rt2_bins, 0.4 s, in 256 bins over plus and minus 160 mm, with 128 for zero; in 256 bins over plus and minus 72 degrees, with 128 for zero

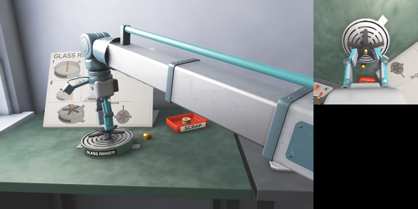R 870 -134 81, 0 0 -100, 93 -37 0, 46. Base. Camera 270 370 362, 59 -75 -29, -79 -61 -6

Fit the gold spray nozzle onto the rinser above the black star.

0 102 84 142 128 128 128 133 128 128 128
